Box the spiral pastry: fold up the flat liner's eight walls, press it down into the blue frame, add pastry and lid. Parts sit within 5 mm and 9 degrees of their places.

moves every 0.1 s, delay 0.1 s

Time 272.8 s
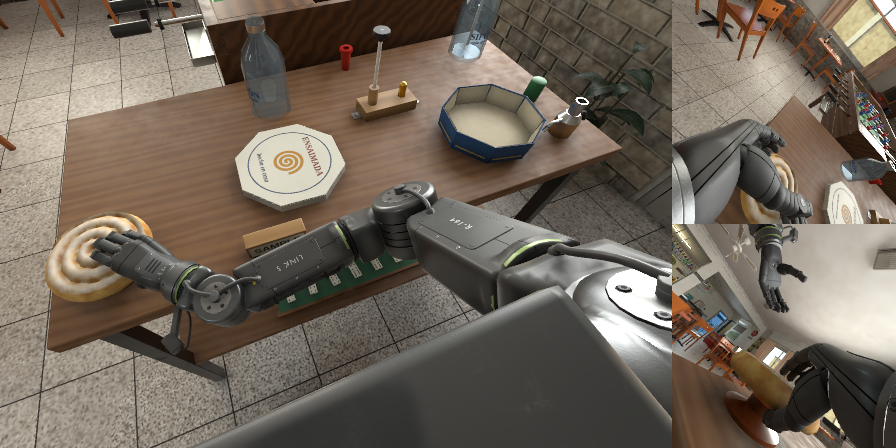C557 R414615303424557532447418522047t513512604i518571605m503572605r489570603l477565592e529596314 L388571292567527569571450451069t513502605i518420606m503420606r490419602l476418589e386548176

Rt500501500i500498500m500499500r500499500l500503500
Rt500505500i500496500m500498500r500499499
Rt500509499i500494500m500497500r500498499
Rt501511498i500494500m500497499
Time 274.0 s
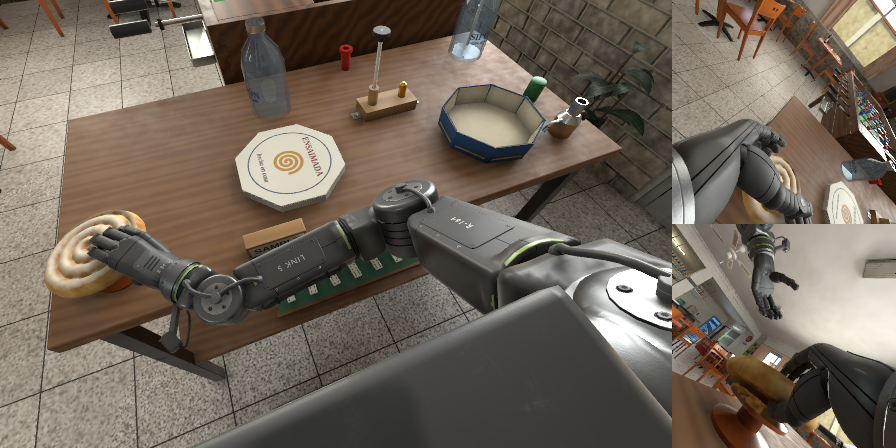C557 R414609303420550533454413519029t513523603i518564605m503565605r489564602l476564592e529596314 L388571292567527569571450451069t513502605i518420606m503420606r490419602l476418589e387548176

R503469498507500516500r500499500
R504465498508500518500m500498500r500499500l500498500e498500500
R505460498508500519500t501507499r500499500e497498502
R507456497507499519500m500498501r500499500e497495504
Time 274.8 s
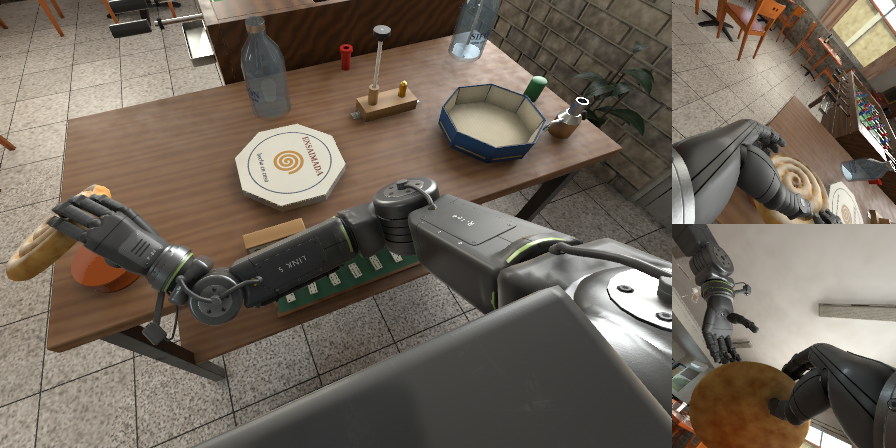C557 R416586302408515537486401506024t513524604i517561605m503562605r489563602l477560592e529595315 L388571292567527569571450451069t513502605i518420606m503420606r490419602l476418589e387548175

R502495499501500502500r500499500
R501498499r500499500
hold
hold
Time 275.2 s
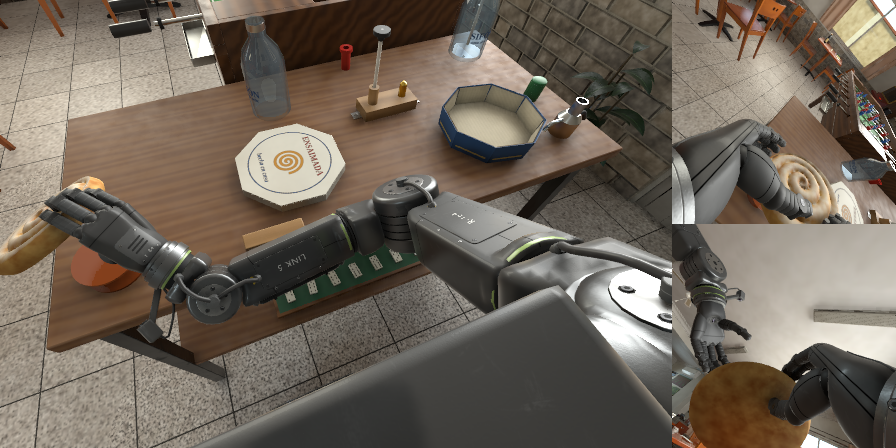C557 R417583302408511538490401504023t513525603i518560605m503561604r489562602l477559592e528594315 L388571292567527569571450451069t513502605i518420606m503420606r490419602l476418589e387548175

B500498496
B501493484
B503486466
B504479449
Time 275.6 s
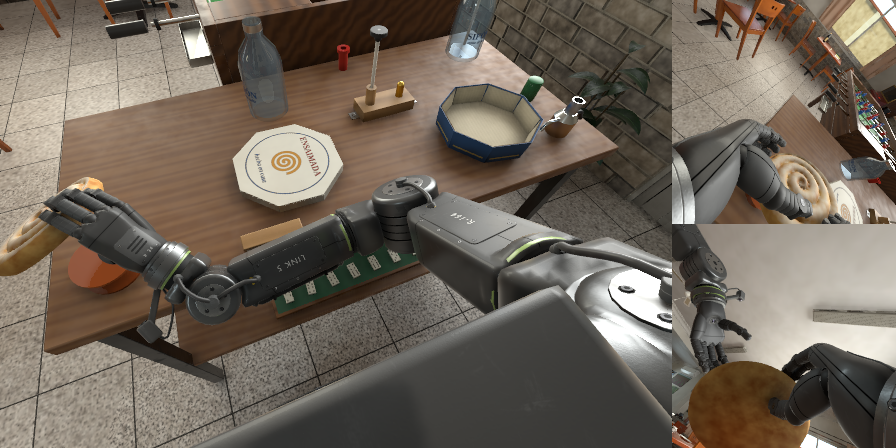C557 R417583302408511538490401504023t513525603i518560605m503561604r489562602l477559592e532594316 L388571293567527569571450451069t513502605i518420606m503420606r490419602l476418589e387548179

B505474437
R503499501 B505471431
B505472430
B504474436
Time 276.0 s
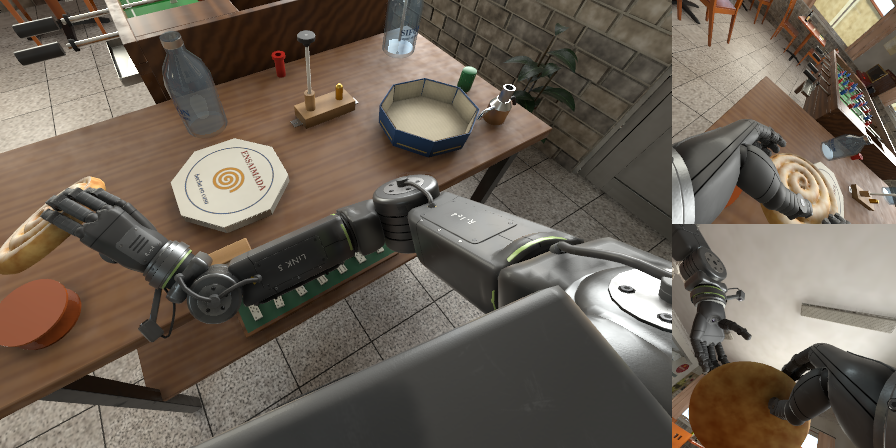C557 R417583302408511538490401504023t513525603i518560605m503561604r489562602l477559592e529594315 L388571292567527569571450451069t513502605i518420606m503420606r490419602l476418589e387547175

B503479447
B502485464
B501493482
hold
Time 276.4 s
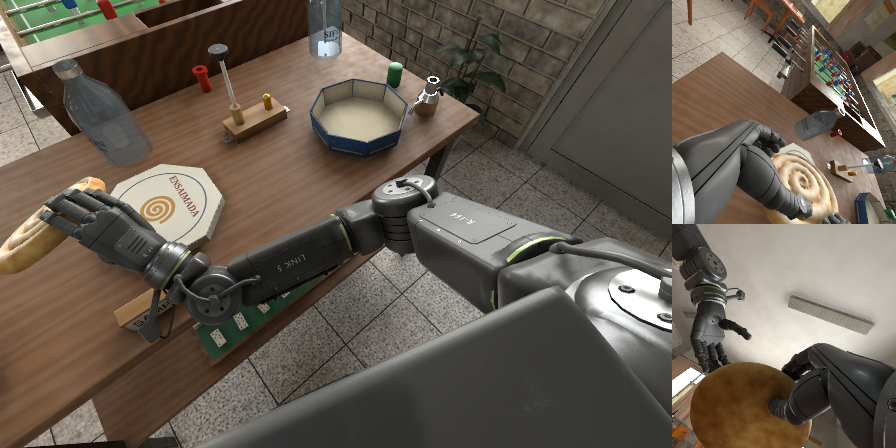C557 R416583302408510538490401504023t513525603i518560605m503561604r489562602l477559592e528594315 L388571292567527569571450451069t513502605i518420606m503420606r490419602l476418589e386548175

hold
hold
hold
Rt500507498m500498499r500499500
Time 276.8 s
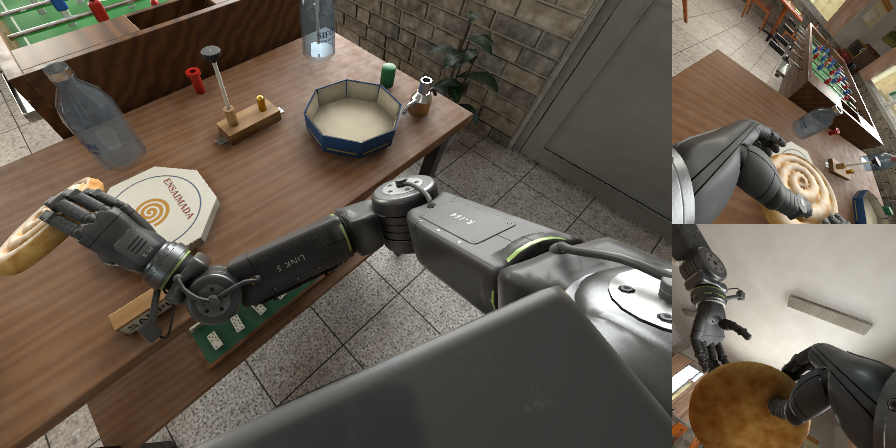C557 R417583302408511538490401504023t513525603i518560605m503561604r489562602l477559592e529594316 L388571292567527569571449451069t513502605i518420606m503420606r490419602l476418589e387548176

hold
hold
R505499503500501500500
R510499508500503500500
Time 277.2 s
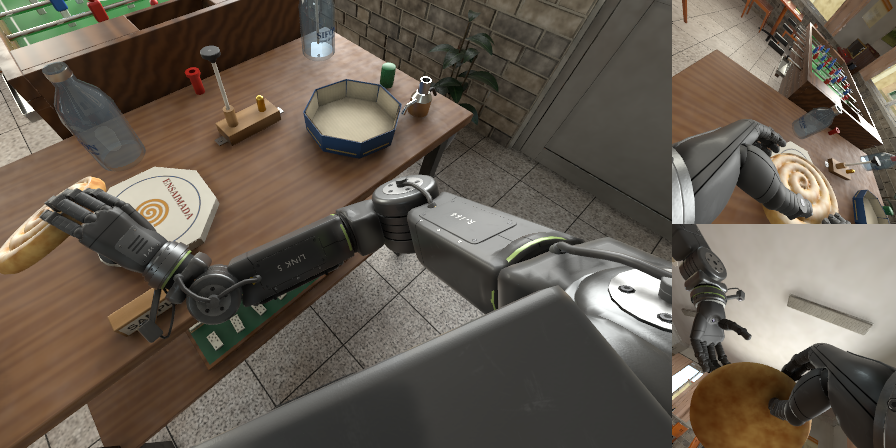C557 R417583302408511538490401504023t513525603i518560605m503561604r489561602l477559592e528594315 L388571292567527569571450451069t513502605i518420606m503420606r490419602l476418589e387548175

R519500516500506500500
R526501522500508501500
R535502530500511501500e529501506
R541501536499513501500e534499507
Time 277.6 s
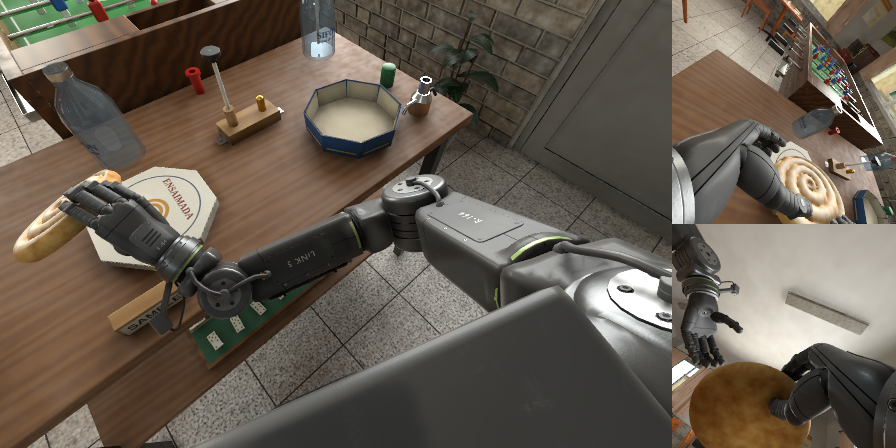C557 R423583308411511544490401505023t513525603i518560605m503561604r489561602l477559592e536595317 L388571292567527569571450451069t513502605i518420606m503420606r490419602l476418589e387548176

R545502540499514500500e538498507
R547502542499515500500e539497505
R547502543500515500500e538497503
R547502543500516500500e537496502
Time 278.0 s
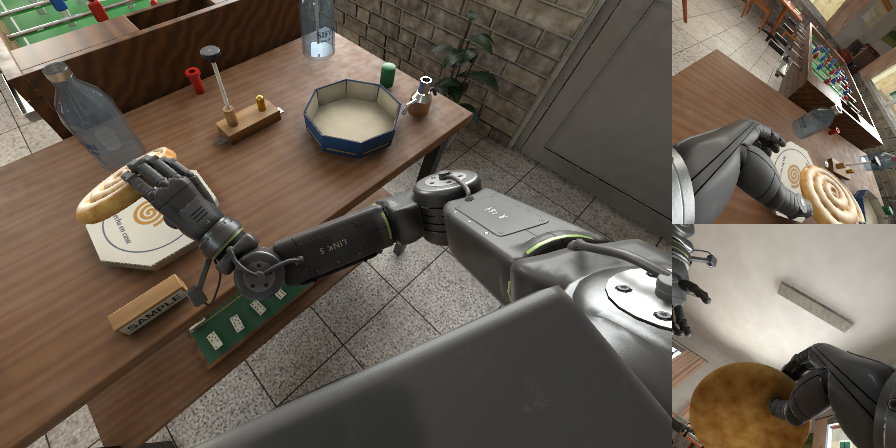C557 R436584320418512556491401508023t513525603i518560605m503561604r489561602l477559592e545594319 L388571292567527569571450451069t513502605i518420606m503420606r490419602l476418589e386548175

R547502543500516500500
R547502543499516500500e536502494
R547502543499515500500e536502491
R548502543499516500500
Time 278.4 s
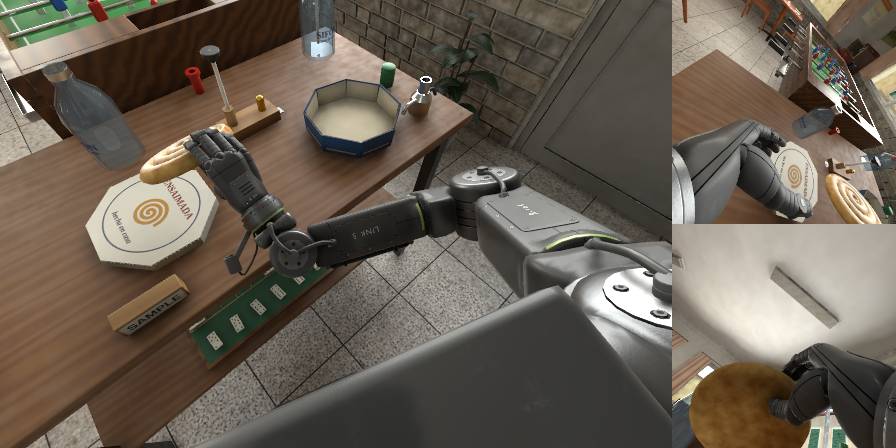C557 R451585336429513570492401510023t513525603i518560605m503561604r489561602l477559592e558593319 L388571292567527569571450451069t513502605i518420606m503420606r490419602l476418589e386548175

R547502543500516500500e531502489
R547502542500516500500e528501490
R547503543500515500500e526498492
R547502543499515501500e523498492
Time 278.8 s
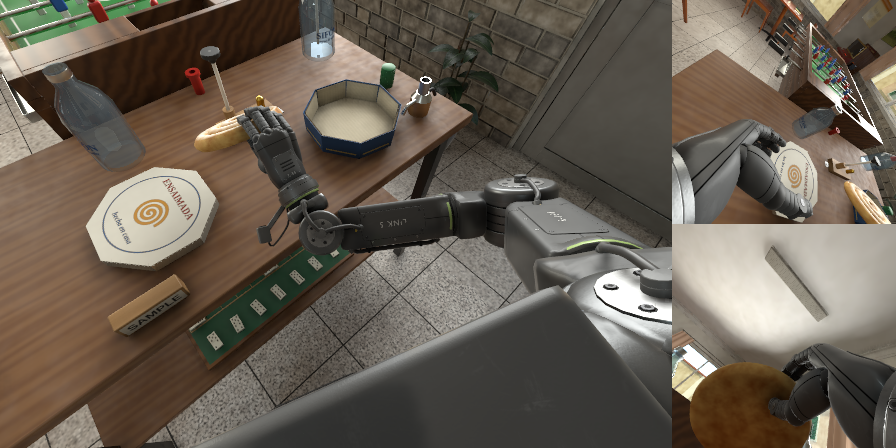C557 R467586351443514581493401512023t513525603i518560605m503561604r489561602l477559592e570594315 L388571292567527569571450451069t513502605i518420606m503420606r490419602l476418589e386548175

R547502543499516501500e521500491
R547502543499516500500
R547502543500516500500
R546502543500516500500
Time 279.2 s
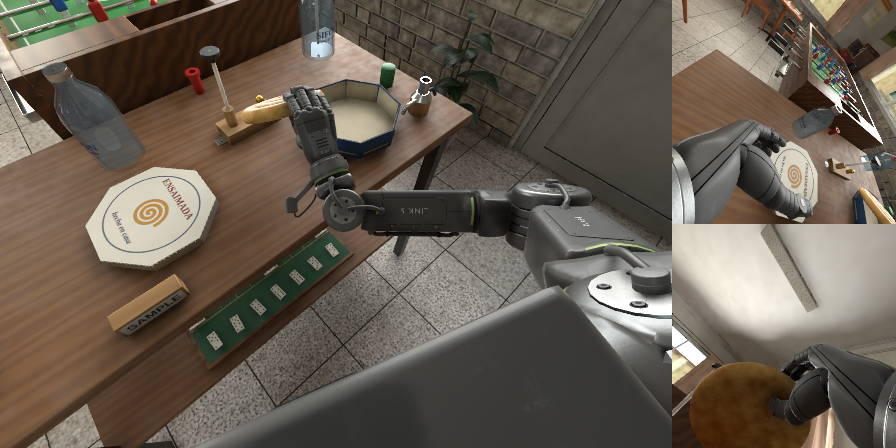C557 R483587366458515590496401514023t513525603i518560605m503561604r489561602l477559592e577593313 L388571292567527569571450451069t513502605i518420606m503420606r490419602l476418589e386548175

R546503543500516500500
R545502542499515500500
R540502537499513500500e506500497
R534501531499511500500e503501497
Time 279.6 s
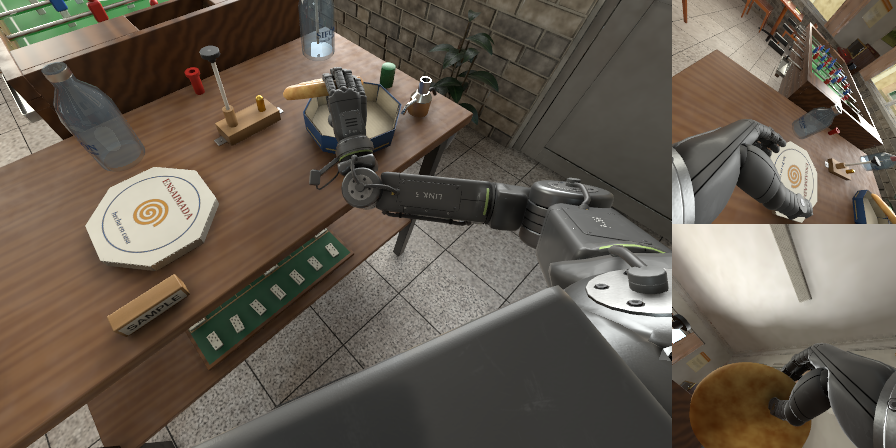C557 R499588382475515596498401515023t513525603i518560605m503561604r489561602l477559592e582591312 L388571292567527569571450451069t513502605i518420606m503420606r490419602l476418589e386548175

R526501523500509500500
R518500516500507500500
R511500508
R505499503
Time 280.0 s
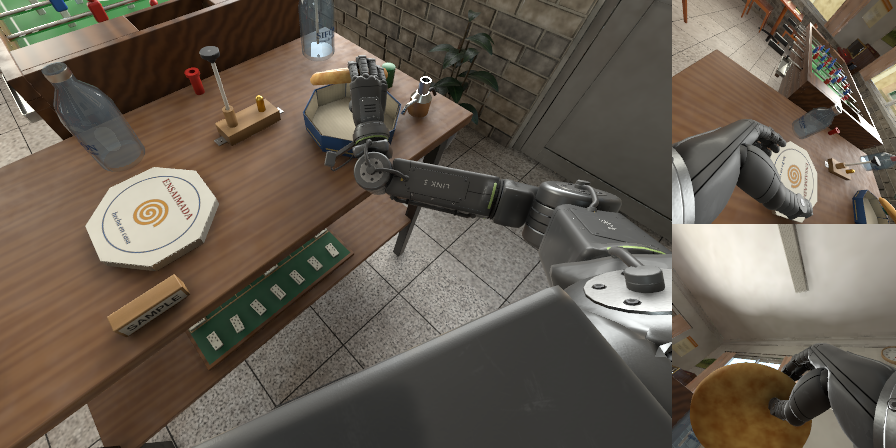C557 R509589391486516598500401517023t513525603i518560605m503561604r489561602l477559592e583591311 L388571292567527569571450451069t513502605i518420606m503420606r490419602l476418589e386548175

hold
hold
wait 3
R500499499
hold
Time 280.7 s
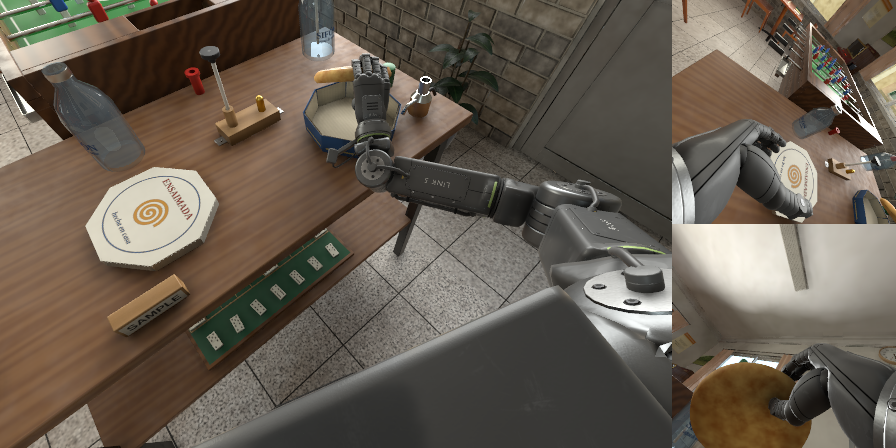C557 R510589392487517598500401517023t513525603i518560605m503561604r489561602l477559592e583591311 L388571292567527569571450451069t513502605i518420606m503420606r490419602l476418589e386548175

hold
R500499499
hold
hold
R500504501498500499500
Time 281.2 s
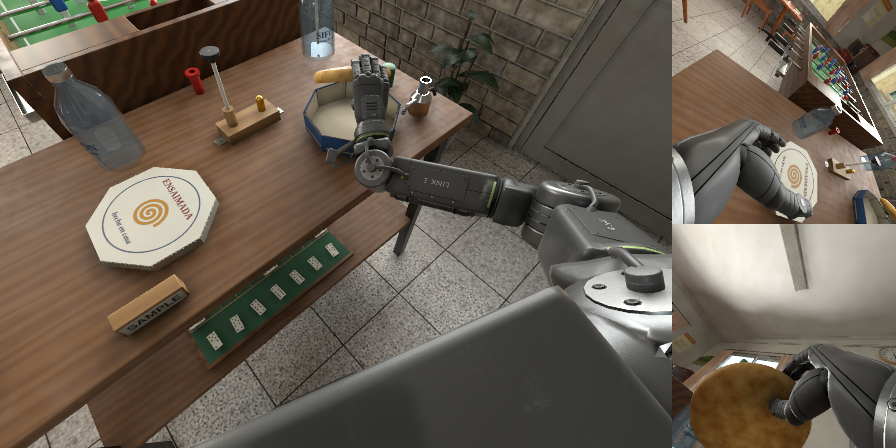C557 R510589392487517598500401517023t513525603i518560605m503561604r489561602l477559592e582591311 L388571292567527569571450451069t513502605i518420606m503420606r490419602l476418589e386548175

R500510504495500498500
R500519507492500497500
R500525509489499497500
R500526508490500498500
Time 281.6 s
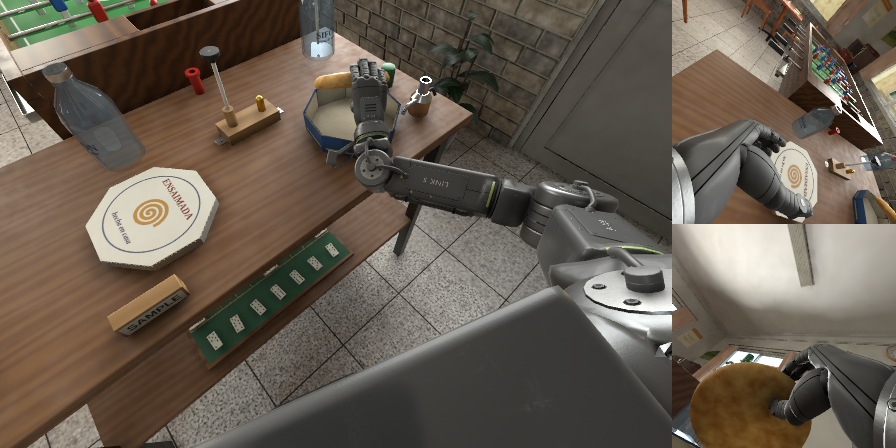C557 R510594394488523597497403523023t513525603i518560605m503561604r489561602l477559592e582592311 L388571292567527569571450451069t513502605i518420606m503420606r490419602l476418589e386548175

R500523506492500499500
R500517503495500499500
R500511501
R500506500
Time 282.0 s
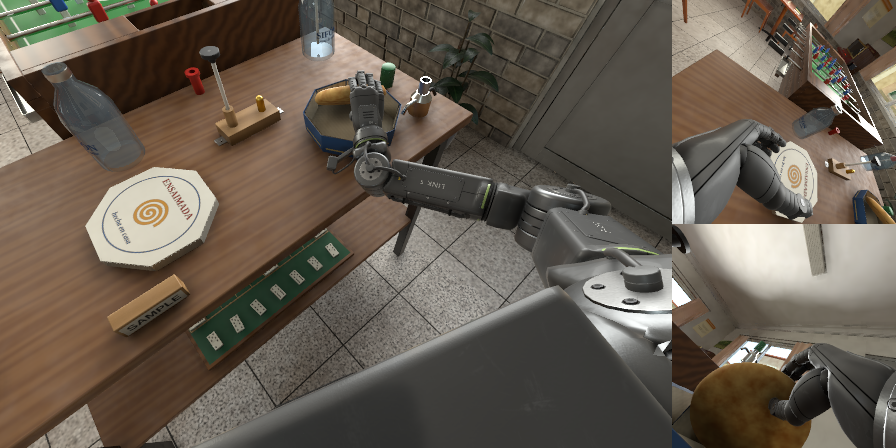C557 R509602396488533594495405532023t513525603i518560605m503561604r489561602l477559592e580593311 L388571292567527569571450451069t513502605i518420606m503420606r490419602l476418589e386548175

hold
hold
R501499499
hold
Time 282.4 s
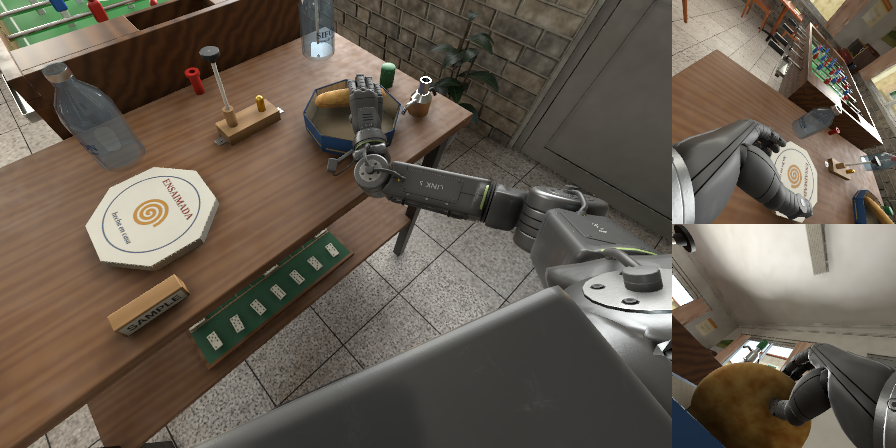C557 R509603396488533594495406532023t513525603i518560605m503561604r489561602l477559592e580594311 L388571292567527569571450451069t513502605i518420606m503420606r490419602l476418589e386548175

Rt501506499i500496499r500499500
R502500495t500502500i500499500m500499500
R502502491500500501500t500499500i500501500m500501500r500501500l500501500
R503503487t500499500i500502500m500502500r500502500l500502500
R504504486499500501500t500499500i500502500m500503500r500503500l500503500e507499497
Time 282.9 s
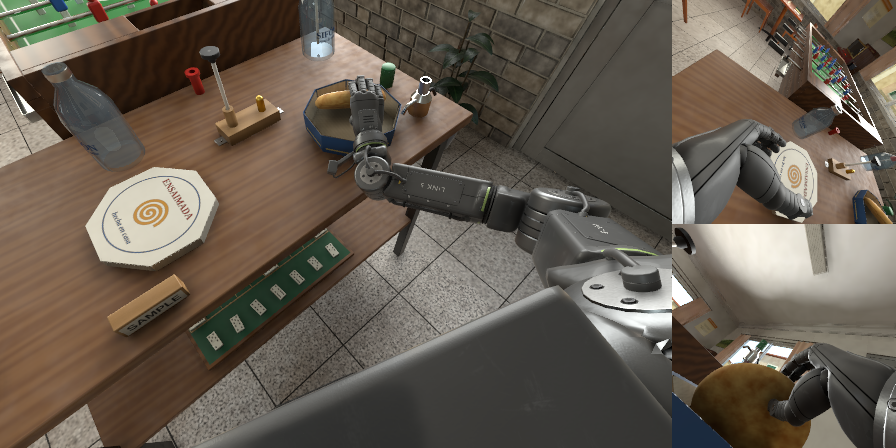C557 R510603395488533594496406532026t513522604i518560605m503561604r489562602l477559592e581594310 L388571292567527569571450451069t513502605i518420606m503420606r490419602l476418589e386548175

R504504487494500500500t500499500i500503500m500503500r500503500l500503500
R503504489488500499500t500493500i500506500m500506500r500506500l500507500
R502504491483500498500t500484500i500511500m500511501r500510500l500513500
R501504493480500497500t500476499i500515500m500515501r500514500l500516498
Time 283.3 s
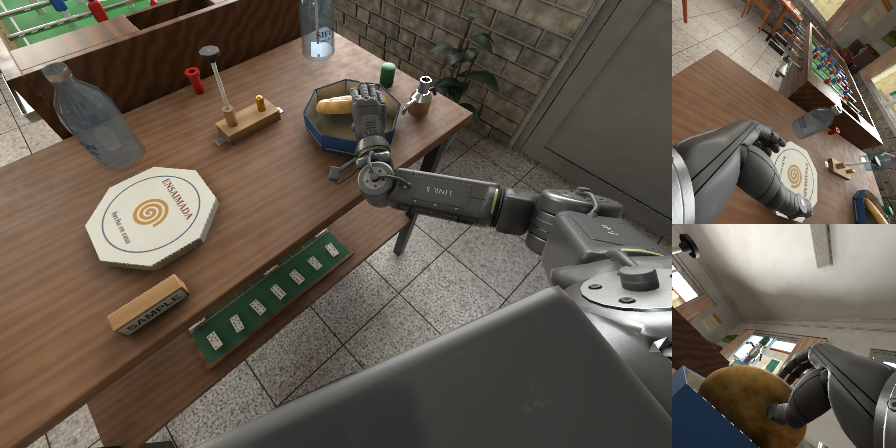C557 R511605390488540591495409540037t512517604i518566605m503567604r489567602l477566592e584593309 L388571292567527569571450451069t513502605i518420606m503420606r490419602l476418589e386548175

R501505496478500497500t501472497i500517500m500518500r500514500l500515496
R500505500478500497500t501474494i500514500m500515500r500516500l500510496
R500507503477500497500t501482494l500508496
R500509504477500497500t501491496i500504499m500504500l499506497
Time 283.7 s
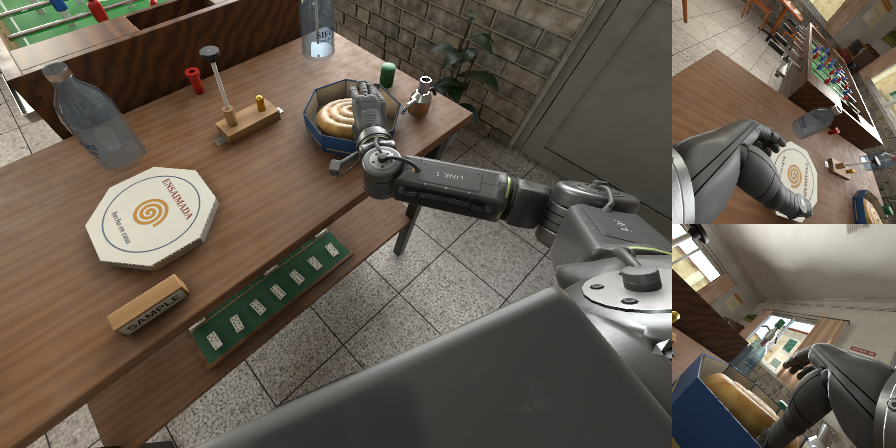C557 R511608389490565576492424564081t513481600i518587605m503588605r489588603l477585588e586589310 L388571292567527569571450451069t513502605i518420606m503420606r490419602l476418589e386548175

R500510505478500497500t501497498i500502499e498487511
R500510505480500498500t502501500e496488511
R500507505486500499500t501506503
R500502503t500509505
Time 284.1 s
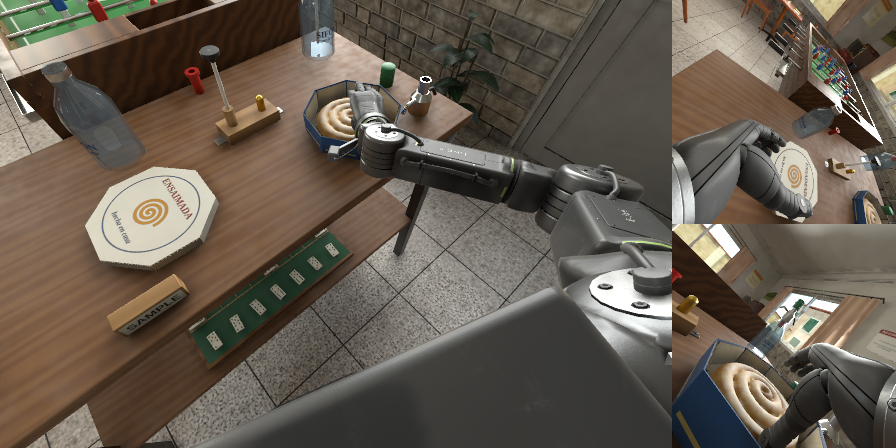C557 R511612391492580560490440579081t515479598i518589604m503589605r489590602l476588586e586586313 L388571292567527569571450451069t513502605i518420606m503420606r490419602l476418589e386548175

R501483497501500500500t499508504
R502464491508500501500t499505502
R503451486513500502500t498503501
R503452485513500502500
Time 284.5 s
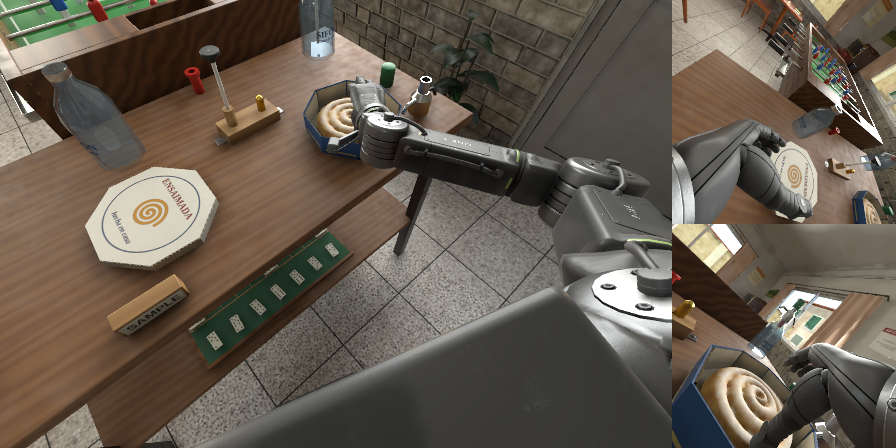C557 R511606390492579561490439578081t514488603i518589604m503589605r489590602l476588586e586584314 L388571292567527569571450451069t513502605i518420606m503420606r490419602l476418589e386548175

R502467489509500501500
hold
R501495499502500500500
hold
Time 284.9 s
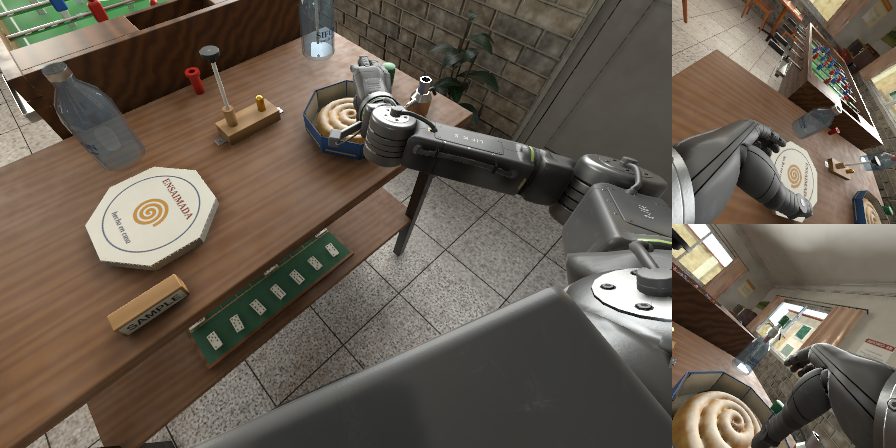C557 R511595387491573568491431572081t512489603i518589604m503589605r489590602l476588586e589582313 L388571292567527569571450451069t513502605i518420606m503420606r490419602l476418589e386548175

hold
R493502503497499500500e493498506
R484506507492498499500
R471511514486496498500
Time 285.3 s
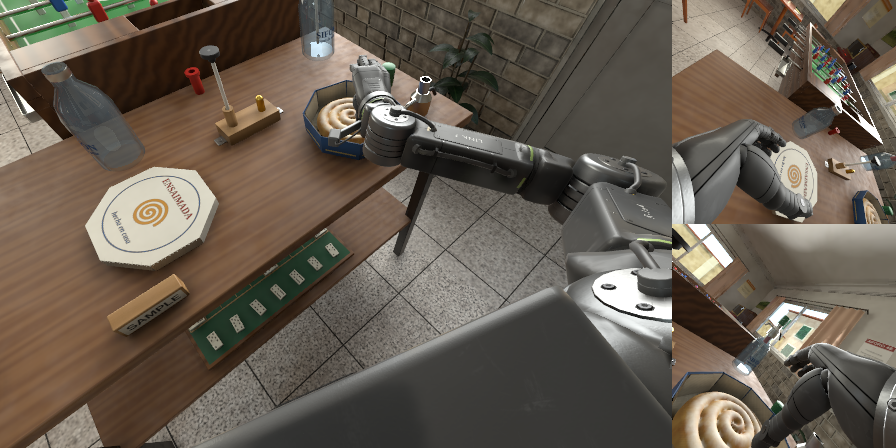C557 R510595387491573567490432573081t512489603i518589604m503589605r489590602l476588586e589582314 L388571292567527569571450451069t513502605i518420606m503420606r490419602l476418589e386548175

R462515518482495497500
R459517519481494497500
R462518517483495497500
R474519511488496498500
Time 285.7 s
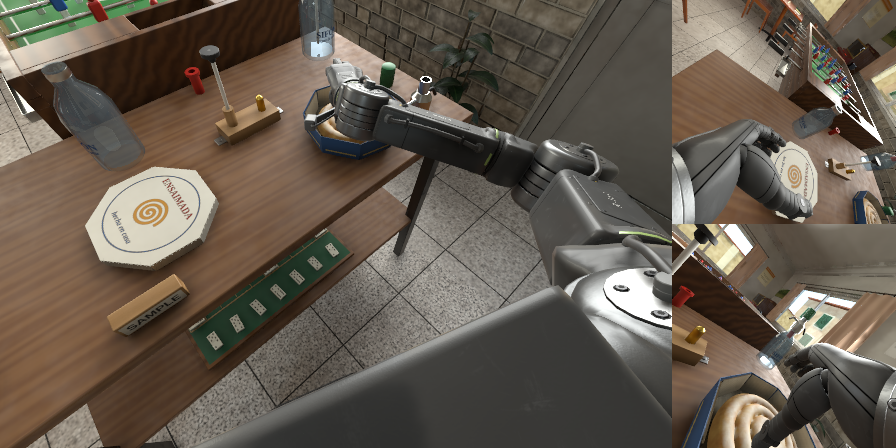C557 R498601393491585551484448584081t512489603i518589604m503589605r489590602l476588586e578582320 L388571292567527569571450451069t513502605i518420606m503420606r490419602l476418589e386548175

R486520506493498499500
R495521502
R499522500
R501521500e498506497
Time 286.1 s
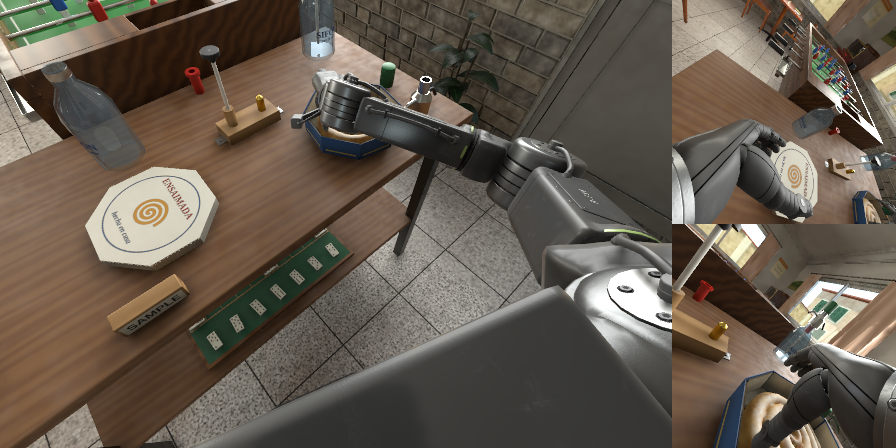C557 R492608395491590543481456588081t512489603i518589604m503589605r489590602l476588586e570583322 L388571292567527569571450451069t513502605i518420606m503420606r490419602l476418589e386548175

R501520500e499505497
R502516500
R502511500
R503505502
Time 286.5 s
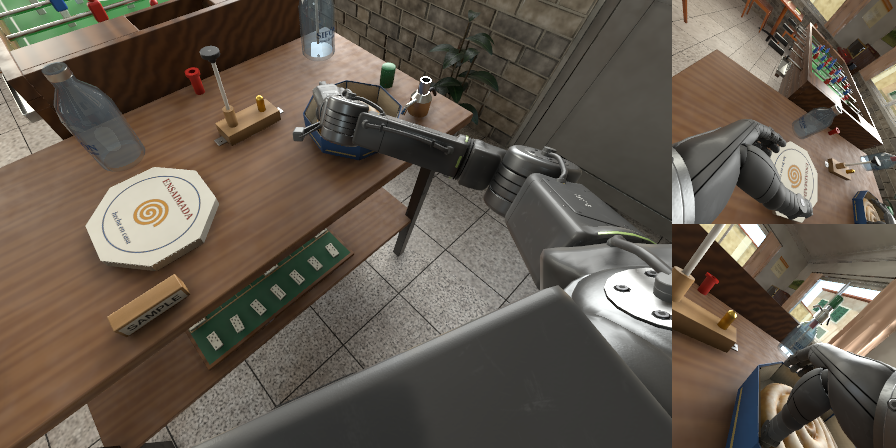C557 R493615395491590543481456588081t512489603i518589604m503589605r489590602l476588586e569585321 L388571292567527569571450451069t513502605i518420606m503420606r490419602l476418589e386548175

R504501504
R505499505
R506499505
R504498503
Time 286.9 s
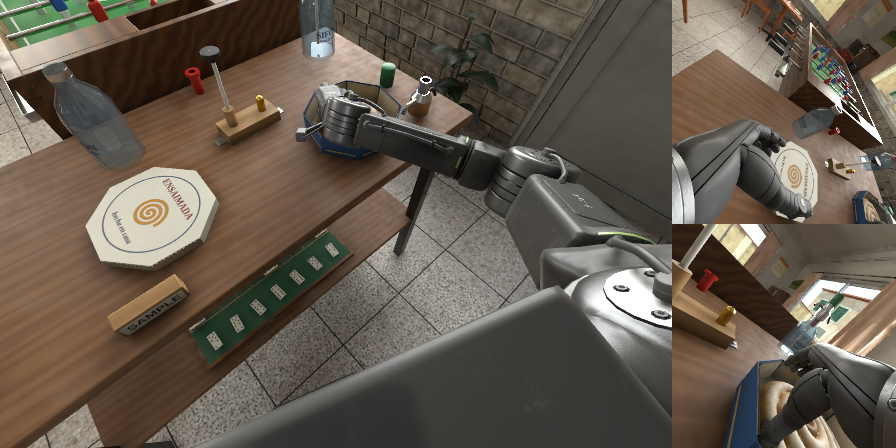C557 R493616397491590543481456588081t513489603i518589604m503589605r489590602l476588586e569586321 L388571292567527569571450451069t513502605i518420606m503420606r490419602l476418589e386548175

R503495501
R500482497
R500469492501500500500
R509461487505500501500
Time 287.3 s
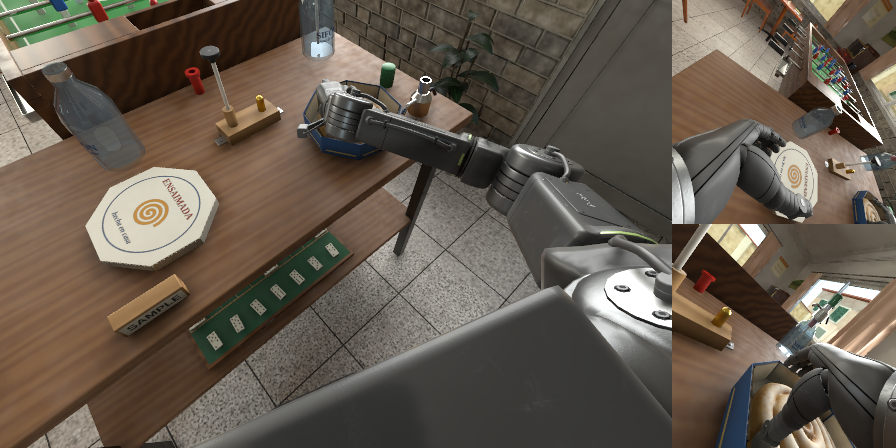C557 R494613397491590543481456588081t513489603i518589604m503589605r489590602l476588586e570585321 L388571292567527569571450451069t513502605i518420606m503420606r490419602l476418589e386548175

R523461482510500502500
R539465478515500503500e547489484
R548471477518500504500
R546477479517500504500
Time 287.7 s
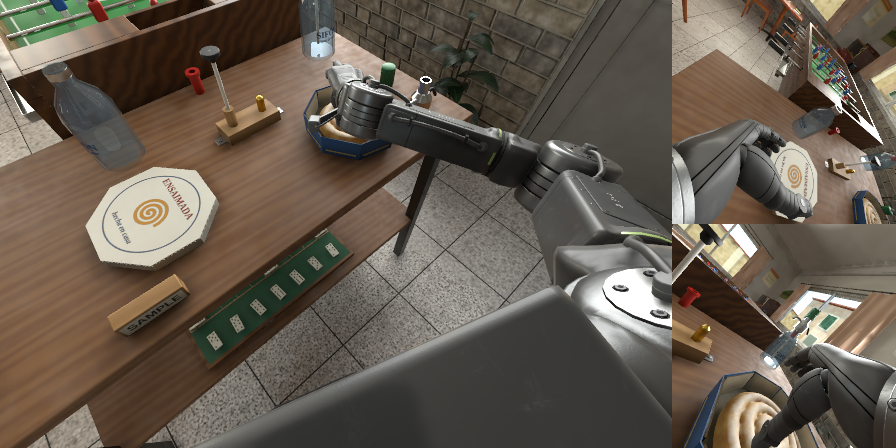C557 R504599390488582556483443580081t512489603i518589604m503589605r489590602l476588586e584581317 L388571292567527569571450451069t513502605i518420606m503420606r490419602l476418589e386548175

R536483483513500503500
R522490489508500502500
hold
hold
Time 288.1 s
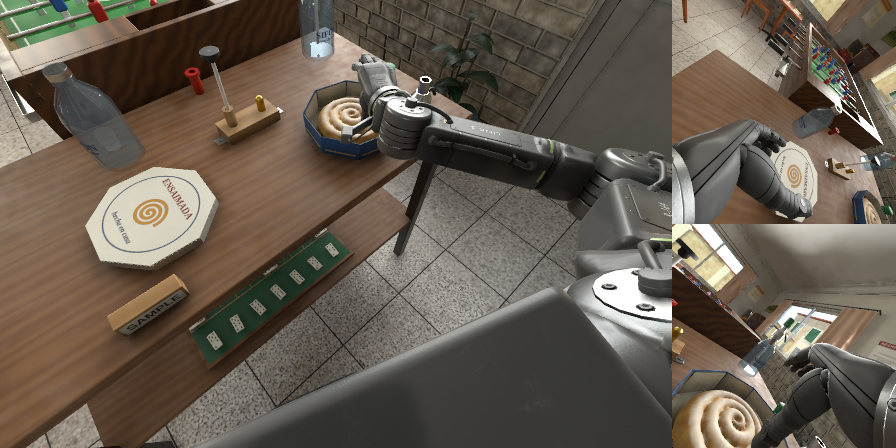C557 R513594387486574566485433572081t512489603i518589604m503589605r489590602l476588586e594578312 L388571292567527569571450451069t513502605i518420606m503420606r490419602l476418589e386548176

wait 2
Li500499500
Lt514494501i501493498m500497500
Lt538471496i502483494m500485499r499493499l499498499
Lt547448482i504469483m500471494r498483497l497493496
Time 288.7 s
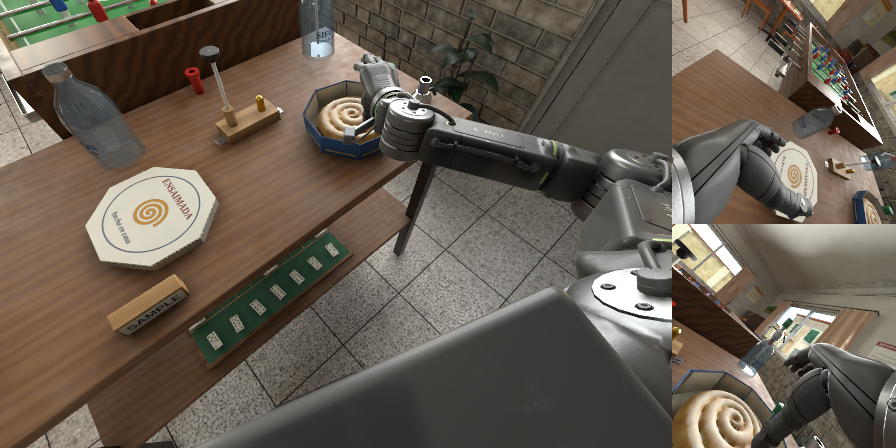C557 R513594387486574566485433572081t512489603i518589604m503589605r489590602l476588586e594578312 L388571292567527569571450451070t516501605i518418605m503419606r490419602l476418589e386548175

Lt530433466i504470481m500464487r497472489l494487492
Lt498438463m500472485r497470482l492484487
Li501493493r498483488l494486487
Lt485482489i500498497m500492492r499492493l496490489
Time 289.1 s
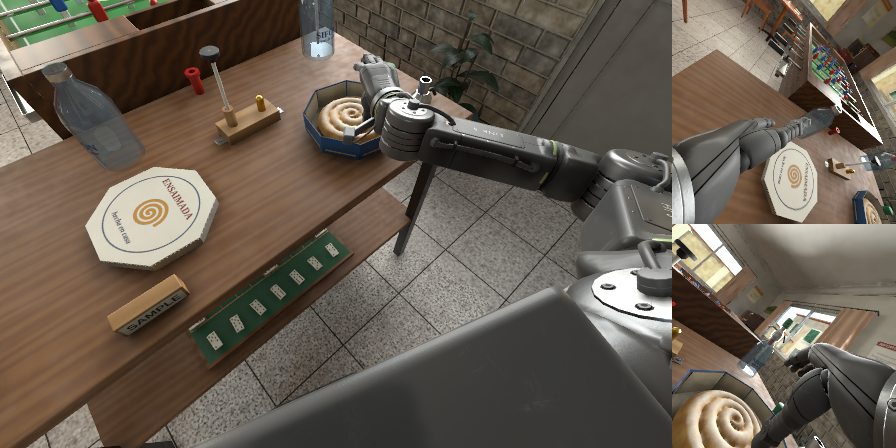C557 R513594387486574566485433572081t512489603i518589604m503589605r489590602l476588586e594578312 L388571292567527569571450451031t560424569i522383585m503378592r486385588l469403579e386548175

Lt491494497i500498497m501495494r499496496l498495494
Rt501500500i500499501 Lt495497499i500497497
Rt515508502i500504499m500503500r500501500 Lr500497498
Rt540533498i502514493m500514497r500507498l500501499 Lm500499500r500498498
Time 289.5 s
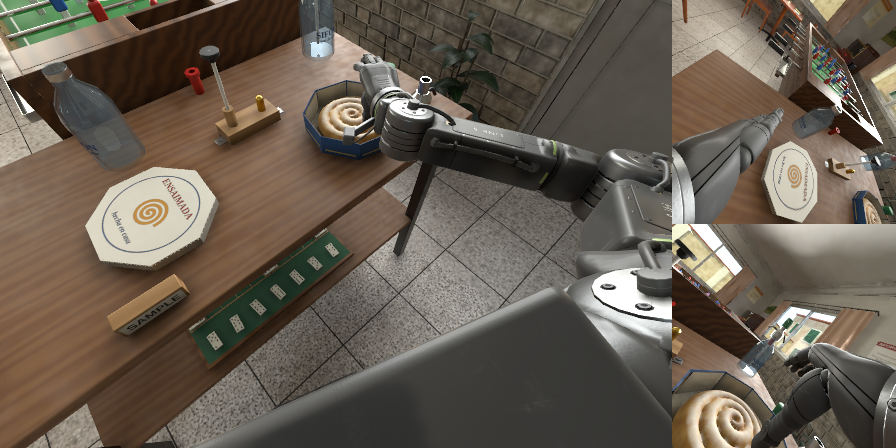C557 R513594387486574566485433572081t513489603i518589604m503589605r489590602l476588586e594578312 L388571292567527569571450451024t547413563i522380582m504372586r485380583l467397572e386548175

Rt549558483i503525483m500524492r499513494l497503498
Rt530573466i504524482m501530485r497523487l494509493 Lt501500500
Rt496567462m501524485r497523484l491514487
Rt481543474i502509491m500512490l493511489 Lt499500500r500501500
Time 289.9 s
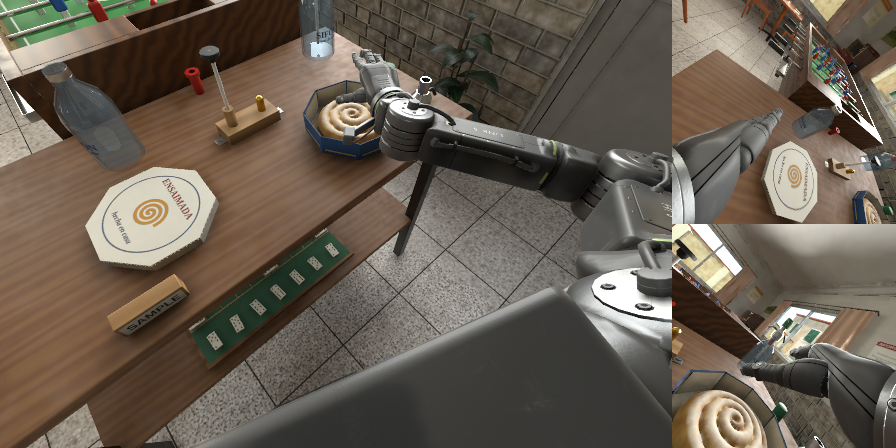C557 R513594387486574566485433572056t566544588i521610592m503615597r488605596l474590584e594578312 L388571292567527569571450451025t547413563i522379581m504371586r485380584l466397572e386548175

Rt485519489i501505495m500505494r499507492 Lt498499500
Rt491507495i501505494m500502497r499503496 Lt497499500r500497496
R500499499t496502499 L501498500t496498500
R496495497498500502500l499503497 L502493502499499500500t499500500
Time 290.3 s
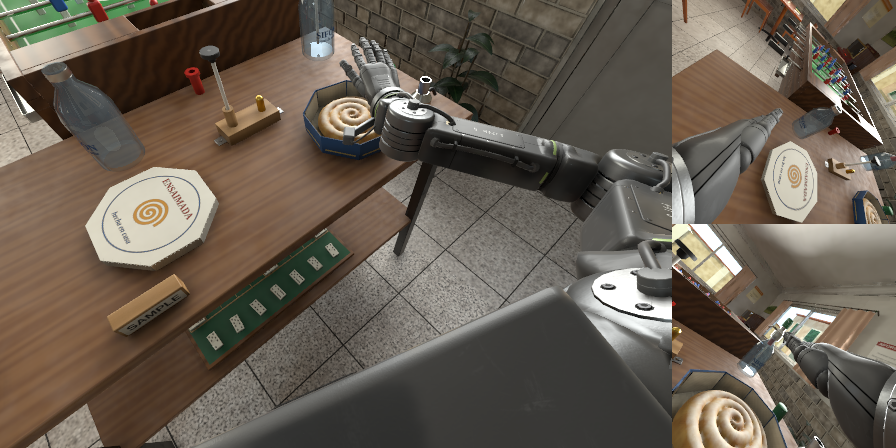C557 R513594387486574566485433572024t548587562i522618584m504628586r486621582l467599576e594578312 L388571292567527569571450451024t545412563i522379581m504371586r486382586l466397572e386548175

R490489494495500504500i500502497 L505488506498498499500t501500500
R481480490490501507500 L509485514496495497500
R472473486485502511500l500500499 L513486522494493496500
R461466481479503515500l500500499e468496524 L517494531491490495500t502501500r500501500
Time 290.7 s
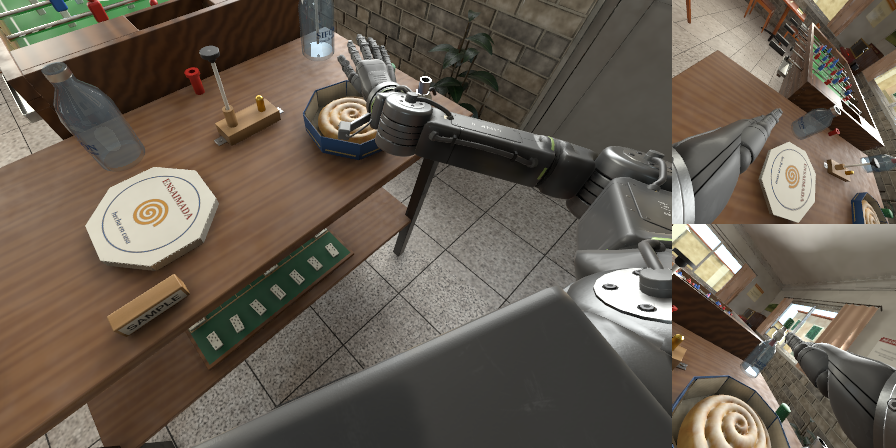C557 R510592385483577562488436576024t546587562i522618584m504629586r485621582l466602573e592578313 L389568294566528570572448454024t546412563i522379581m504371586r486381585l466397572e385547178

R452464476474503518500l500501498e459491529 L519505537490487494500t501500500r499498497
R445466472471502520500l500502498e461466534 L520525539490486494500
R441473470469503522500e464447534 L519542537490486494500
R441482469468504522500e466445529 L517554531492489495500t501500500r500497496
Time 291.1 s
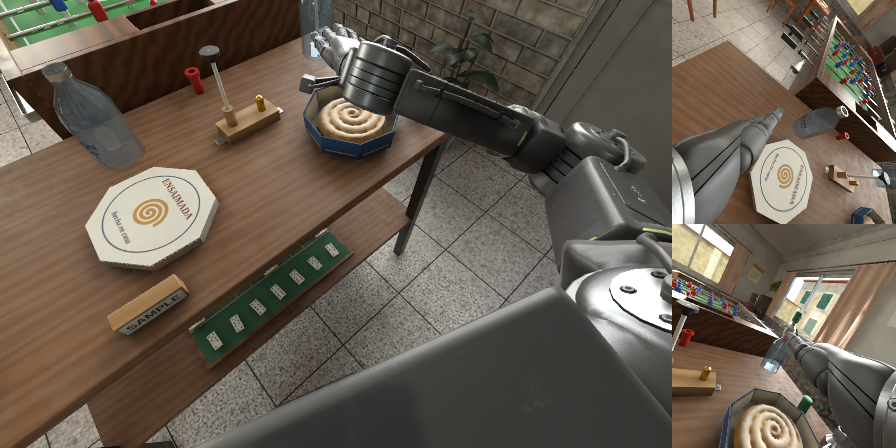C557 R495581377469586540501458591024t546587562i522618584m504629586r485621582l466603572e580575322 L394569306558532575573439470025t547413563i522379581m504371586r485382586l466397572e378548191

R441490469466504523500e464453522 L514555524493491496500t499500500r500497496
R440496468466504524500e464463516 L510548516495494497500t499500500
R439500468466504524500e466468512 L507536510497496498500
R439507469466504524500e465478509 L504522505498497499500
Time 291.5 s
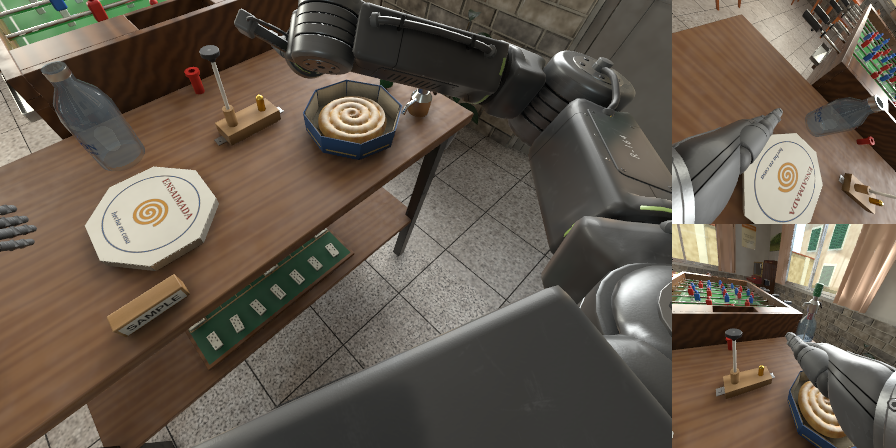C557 R473576365447585508511497599024t546587562i522618584m504629586r485621582l466603571e568558330 L399587316551536578572433483025t546413563i522379581m504371586r485381585l466397572e375552205

R440515469467504524500e465497506 L503512502
R442525471468504523500
R445532472470504522500
R452536475473503519500
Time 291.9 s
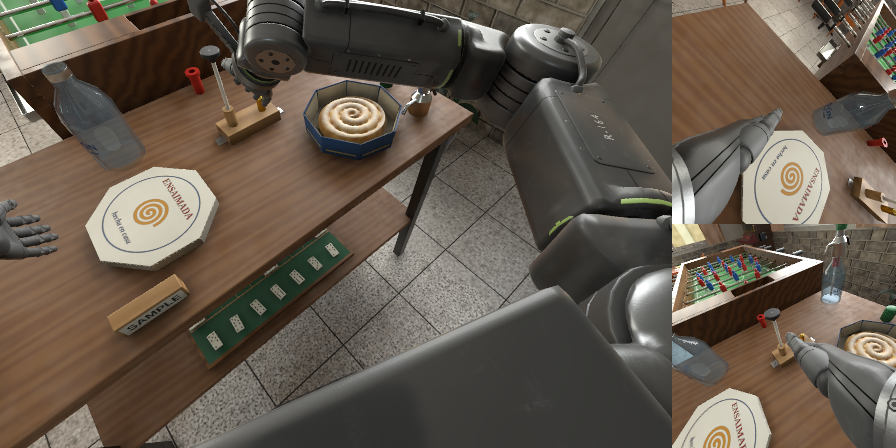C557 R452580354427565482511538592024t546587562i522618584m504629586r485621582l466603571e556554333 L400593317550537579572432486025t546413562i522379581m504371586r485381585l466397572e375554208

R460535478478503517500
R471529484484503513500
R480521489489502509500 Lr500501500
R490512494494501505500 Lr500498497
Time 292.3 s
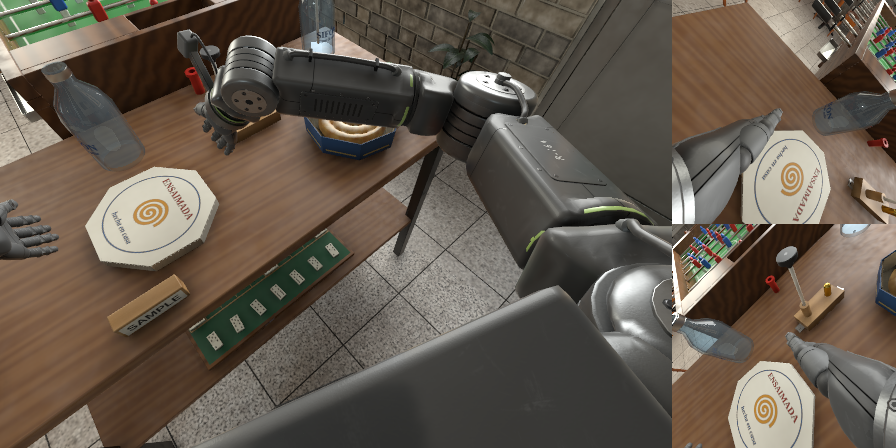C557 R436591345414541468503565576024t546587562i522618584m504629586r485621582l466603571e546569331 L400593317550537579572432487025t546413562i522379581m504371586r485381585l466397572e375554208

hold
Ri500500499
L501499499
Ri500500499
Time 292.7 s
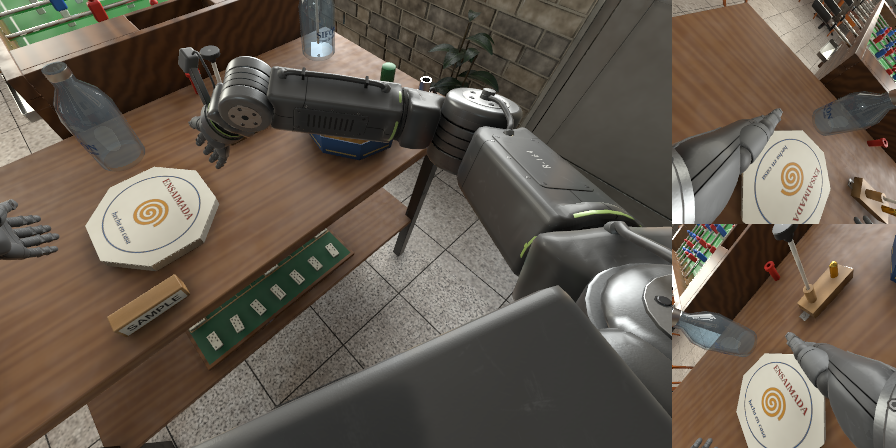C557 R433593344413537467502568573023t546587562i522617585m504629586r485621582l466603571e546570330 L400593317550537579572432487025t546413562i522379581m504371586r486381586l466397572e375554208

Ri500503496
hold
hold
R502499500
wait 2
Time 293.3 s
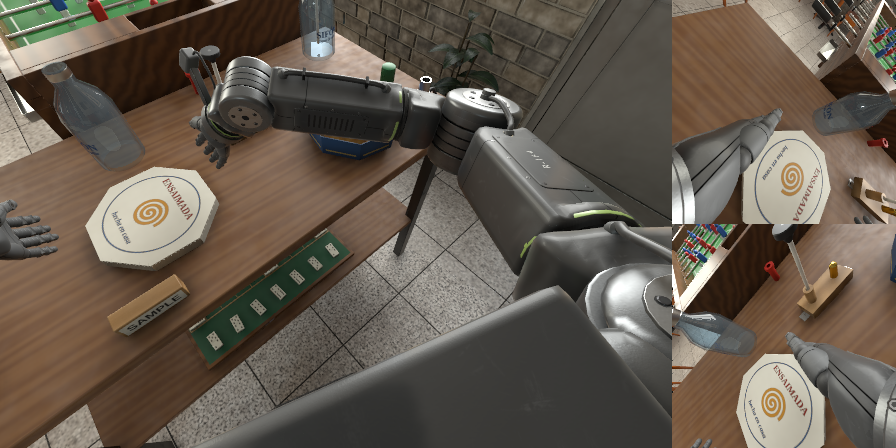C557 R434594344413537467502568573023t546587562i522618585m504629586r485621582l466603571e546570330 L400593317550537579572432487025t546413562i522379581m504371586r486381585l466397572e375554208

hold
R500505499 L502505500
R499512498 L503511501
R497522497499501501500 L505521502
R496528496 L506527503
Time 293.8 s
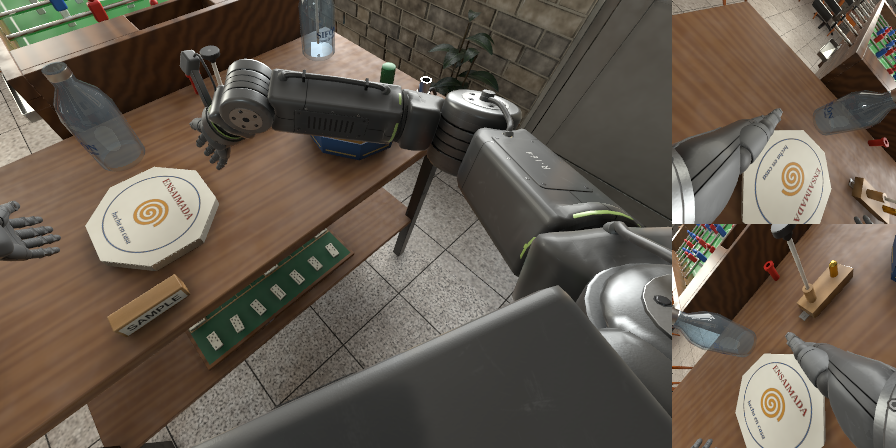C557 R433595344413537467502568573024t546587562i522618585m504629586r485621582l466603571e546571330 L400595317550537579572432486025t546413562i522379581m504371586r485381585l466397572e375554208

R496532495 L507532504
R496531495 L507531504
R496525495 L506525503
R496517495 L506517503
